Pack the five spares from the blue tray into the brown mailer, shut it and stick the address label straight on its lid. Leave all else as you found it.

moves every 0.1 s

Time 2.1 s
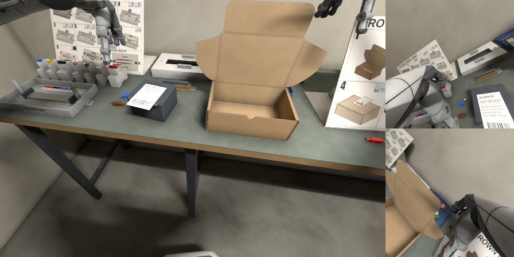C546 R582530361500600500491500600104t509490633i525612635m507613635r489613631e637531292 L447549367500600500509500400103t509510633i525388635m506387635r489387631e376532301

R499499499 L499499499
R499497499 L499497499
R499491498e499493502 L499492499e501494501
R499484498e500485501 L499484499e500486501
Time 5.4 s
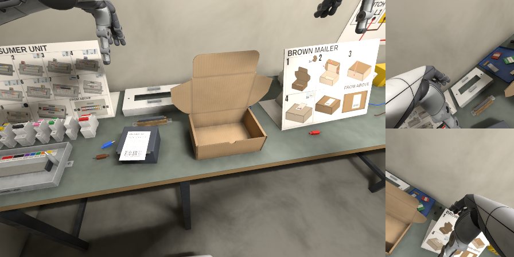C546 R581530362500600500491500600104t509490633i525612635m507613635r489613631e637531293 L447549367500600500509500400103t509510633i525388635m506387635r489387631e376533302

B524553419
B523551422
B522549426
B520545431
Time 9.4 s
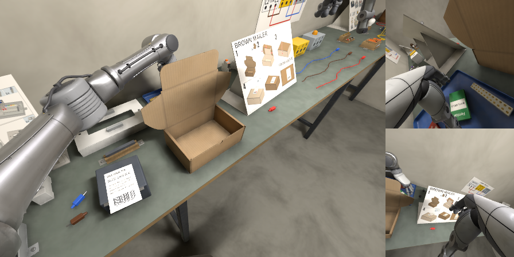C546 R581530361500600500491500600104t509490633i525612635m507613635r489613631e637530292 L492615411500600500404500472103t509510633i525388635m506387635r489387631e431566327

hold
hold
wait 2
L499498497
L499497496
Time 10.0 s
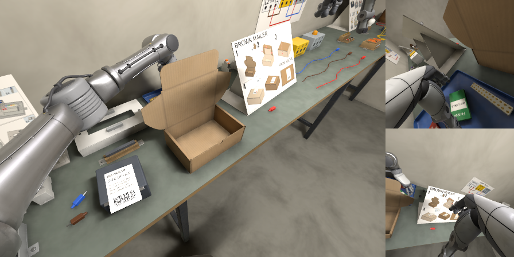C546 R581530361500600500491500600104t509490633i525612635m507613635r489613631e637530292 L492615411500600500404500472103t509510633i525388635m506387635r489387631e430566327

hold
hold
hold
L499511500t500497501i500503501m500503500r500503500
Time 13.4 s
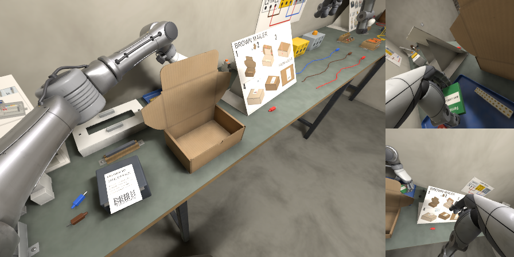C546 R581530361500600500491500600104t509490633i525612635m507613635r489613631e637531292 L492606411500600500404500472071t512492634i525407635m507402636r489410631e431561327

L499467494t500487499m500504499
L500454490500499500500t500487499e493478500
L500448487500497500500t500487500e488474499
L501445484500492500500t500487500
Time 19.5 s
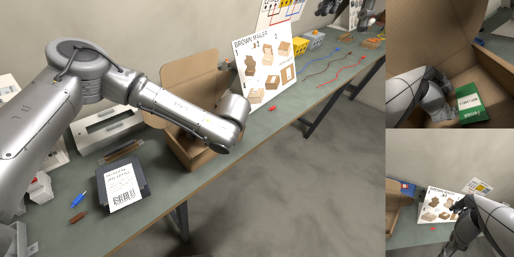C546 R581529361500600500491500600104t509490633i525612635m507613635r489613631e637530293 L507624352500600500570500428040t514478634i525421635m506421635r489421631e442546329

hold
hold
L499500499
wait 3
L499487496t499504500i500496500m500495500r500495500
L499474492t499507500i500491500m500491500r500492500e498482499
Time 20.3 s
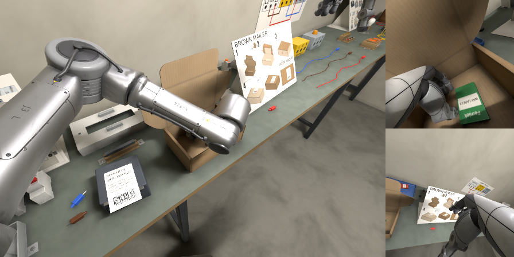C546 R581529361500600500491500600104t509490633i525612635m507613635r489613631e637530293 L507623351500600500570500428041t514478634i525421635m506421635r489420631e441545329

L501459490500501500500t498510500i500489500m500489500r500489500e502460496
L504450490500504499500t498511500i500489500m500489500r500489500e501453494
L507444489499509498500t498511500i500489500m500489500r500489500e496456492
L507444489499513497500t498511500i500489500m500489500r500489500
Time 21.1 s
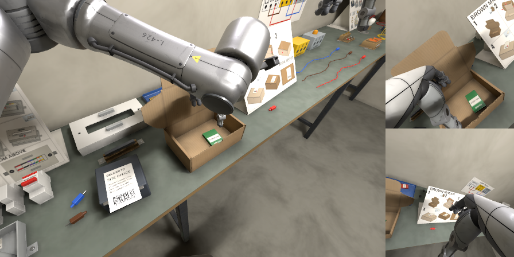C546 R581529361500600500491500600104t509490633i525612635m507613635r489613631e636530293 L513580343507600498544495410095t510505634i525393635m507393635r489393632e432515322

L504443495499518496500
L501444500499518496500e478479488
L496445507499518496500e475483488
L491447515499518496500
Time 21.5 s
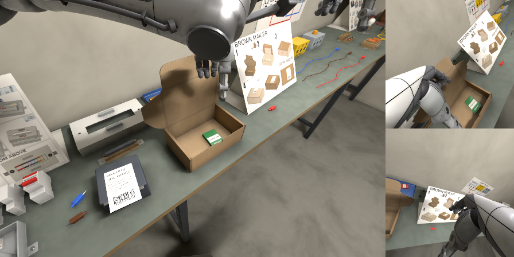C546 R581529361500600500491500600104t509490633i525612635m507613635r489613631e636530293 L514557344511599495519493402098t509506634i525392635m507391635r489391632e423506317

L484454525499518496500e471506495
L478463534500518496500e471515499
L474475541500518495500e473519500
L472486545500518495500
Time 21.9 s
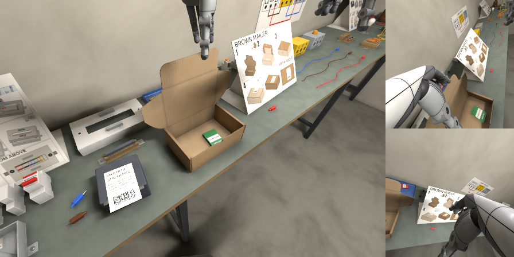C546 R581529361500600500491500600104t509490633i525612635m507613635r489613631e637530293 L506541357515598490492491401098t509506634i525392635m507391635r489391632e411509315

L471499547500518496500
L472509547500518496500
L475521543500518496500
L478532539500518496500
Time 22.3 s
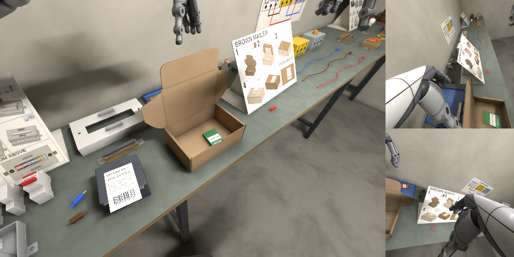C546 R581528361500600500491500600104t509490633i525612635m507613635r489613631e637530293 L495543377517597485465491407098t509506634i525392635m507391635r489391632e404520317

L484541532500518496500
L488548525500517496500e498537508
L493552518500517496500
L496553512500517496500
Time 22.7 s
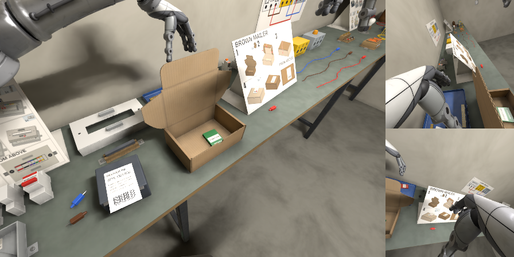C546 R581529361500600500491500600104t509490633i525612635m507613635r489613631e637530292 L490563388518596479442493419098t509506634i525392635m507391635r489391632e403536320

L499555508500517496500
L501555505500516496500
L502555502500511497500
L502555501500505499500e506532501
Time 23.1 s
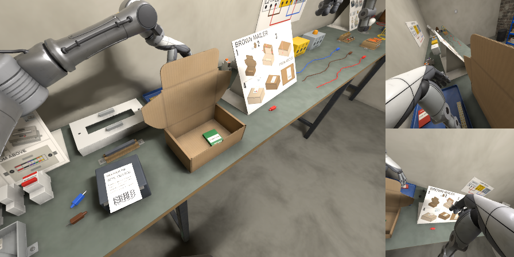C546 R581529361500600500491500600104t509490633i525612635m507613635r489613631e637530292 L491587391518595474425496434098t509506634i525392635m507391635r489391632e405552322

L501555499e504528500
L502554498e504528499
L501546498
L500534499
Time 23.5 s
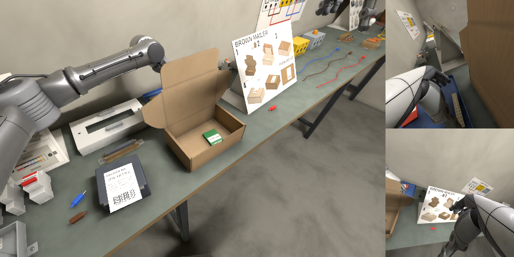C546 R581529361500600500491500600104t509490633i525612635m507613635r489613631e637530292 L491609391517595474425496435098t509506634i525392635m507391635r489391632e406564321

L500520499
L500508499
hold
L499499498
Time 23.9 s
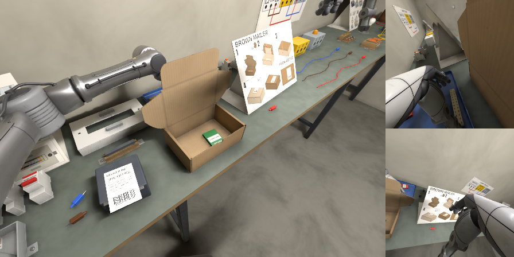C546 R581529361500600500491500600104t509490633i525612635m507613635r489613631e637530292 L492615391517595474425496434098t509506634i525392635m507391635r489391632e406567321

hold
hold
hold
Li499499500m500507500r500501500
Lt500502500i496498500m499530493r499521499
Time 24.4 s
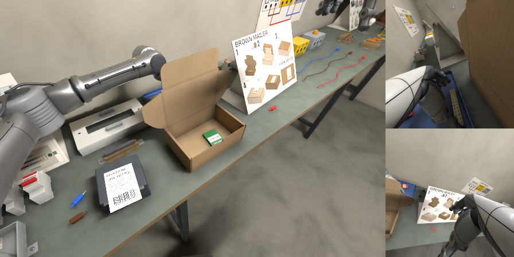C546 R581529361500600500491500600104t509490633i525612635m507613635r489613631e637530292 L492615391517595474425496434097t509506634i525391635m507395635r489392632e406567321

Lt499503499i493497499m499554470r499553482
Li493498499m500551453r500562455
Lt500502499i495499499m502530457r501541446
Lt500501500r501515459
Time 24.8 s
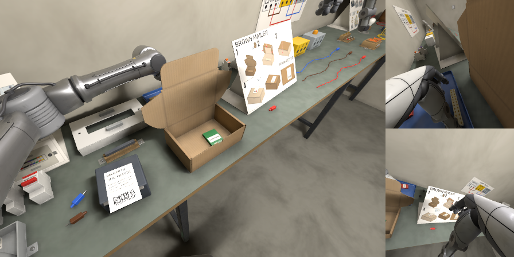C546 R581529361500600500491500600104t509490633i525612635m507613635r489613631e637530292 L492615391517595474425496434072t509509633i517391635m506452588r489456583e406567321

Lm500503492
Lm500501495r501500493
L499501499501501499500m500500496
L500509497502504498500
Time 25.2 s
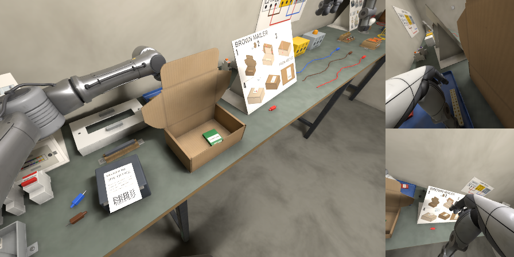C546 R581529361500600500491500600104t509490633i525612635m507613635r489613631e637530292 L492615391518595475424497435072t509510633i516391635m506453581r490457571e406567321

L501518496502507497500
L501522496501506497500
L500519498
L499510498
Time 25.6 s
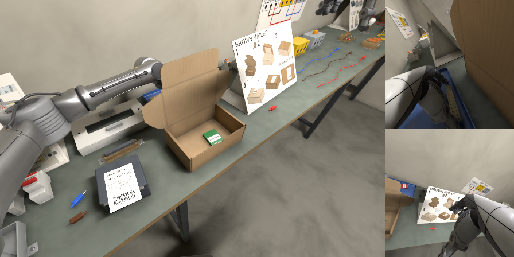C546 R581529361500600500491500600104t509490633i525612635m507613635r489613631e637530292 L492623390519595475420500441072t509510633i516391635m506453580r490457571e407573320

hold
hold
L499499499
Lt501496501i500501500
Lt501493501i500504500
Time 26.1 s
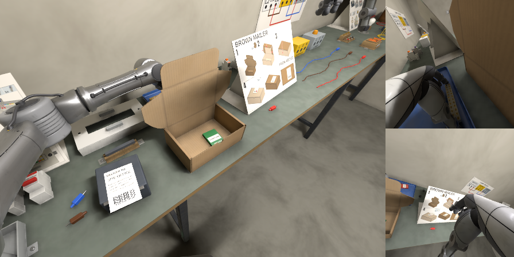C546 R581529361500600500491500600104t509490633i525612635m507613635r489613631e637530292 L492624390519595475420500440071t509510633i516392635m506453580r490457571e407574320

Li500503500
Lt500498500i500496499
Lt500493502i500501500m500500498r500500499
Lt500487503i500507502m500500496r500500497
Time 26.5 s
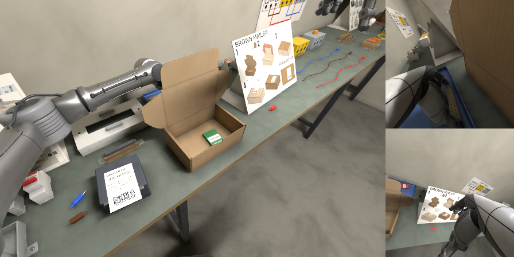C546 R581529361500600500491500600104t509490633i525612635m507613635r489613631e637530292 L492624390519595475420500440067t509506634i516393636m506453580r490457571e407574320

L499497499t500483502i500514502
L500489499t500485501m500500497r500500497
L500478499t500487501i500513502m500500497r500500497
L499467498t499487501m500500497r500500497
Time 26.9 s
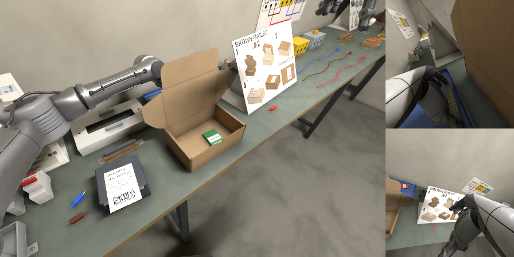C546 R581529361500600500491500600104t509490633i525612635m507613635r489613631e637530292 L492620390519595475420500440062t510503634i517395636m506453576r490456567e407572320

L499462498t499487501m500500497r500500497e499479504
L499465498t499487501m500500497r500500497e500479504
L499474499t499487502m500500497r500499497
L499485499t499487502m500500497r500499497
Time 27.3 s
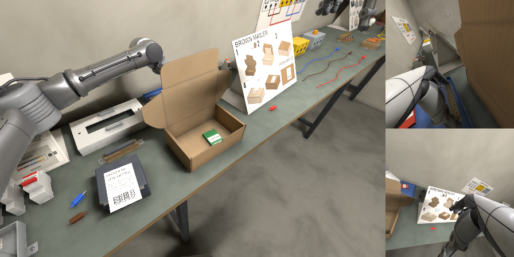C546 R581529361500600500491500600104t509490633i525612635m507613635r489613631e637530293 L492606390519595475420500440062t510503634i516395636m506453572r490456564e405564321

Lt499487502m501500497
Lt499487501r499499498
Lt499487501m500499498
L500496498t499487501r499499499
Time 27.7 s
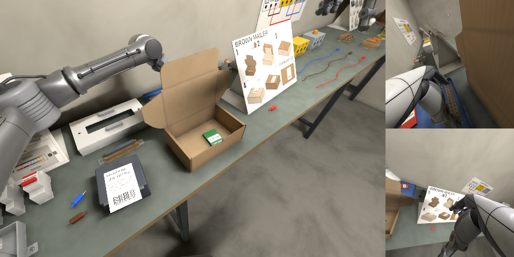C546 R581529361500600500491500600104t509490633i525612635m507613635r489613631e637530292 L492605390519595475420500440063t510503634i516395636m507453569r489455561e405563321

L500483498t499487501r500499499
L499467498t499487501
L499454498t499487501
L500446497501500500500t499487502
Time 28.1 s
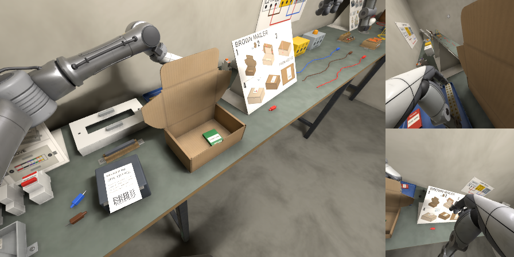C546 R581529361500600500491500600104t509490633i525612635m507613635r489613631e637530292 L492593390519595475420500440063t510503634i516395636m507452568r489454560e405557322

L501444496t499487502e504468503
L502443495501500501500t499487502
L503443493502499501500t499487501
L504445490502499501500t499487501
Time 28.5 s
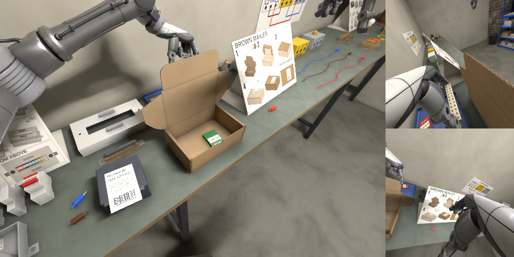C546 R581530361500600500491500600104t509490633i525612635m507613635r489613631e637530292 L493571388518596477420501440063t510503634i516395636m507452568r489454560e406545322

L506446487502500501500t498487501
L510448483502500502500t498487501e510467499
L516452476502499502500t498487501
L521458469502499501500t498487501
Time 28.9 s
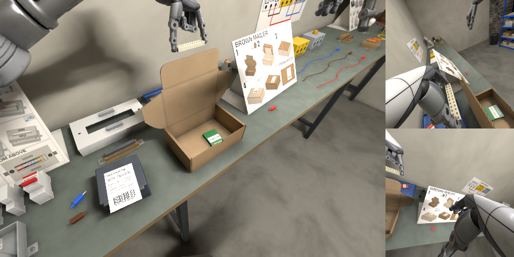C546 R581529361500600500491500600104t509490633i525612635m507613635r489613631e637530292 L498549382516597481421501439063t510503634i516395636m507452568r489454560e408531321

L525471462502499501500t498487501
L528486458t498487501
L529503457501500501500t498487501
L527518459502500501500t498487502
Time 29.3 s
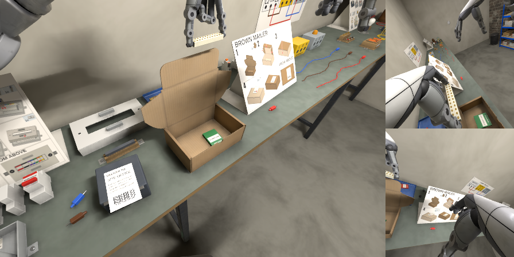C546 R581529361500600500491500600104t509490633i525612635m507613635r489613631e637530293 L510542366514598483421501438063t510503634i516395636m507452568r489454560e409525320

L522532465502499502500t498487502e499509502
L517542471502499501500t498487501e499514503
L511548478501500501500t498487501
L507552483501500501500t498487501
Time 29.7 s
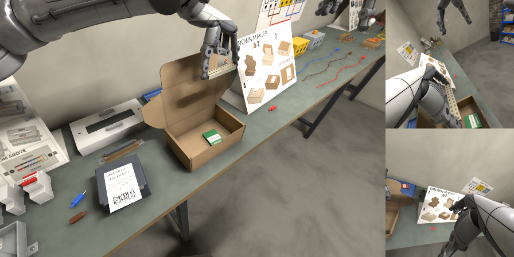C546 R581529361500600500491500600104t509490633i525612635m507613635r489613631e637530293 L518559354512598486422501437063t510503634i516395636m507452568r489454560e408530321

L504552488502499501500t498487501i501513502
L503554490502499501500t498487501
L501554492t498487501
L500554494501500501500t498487501i500512502
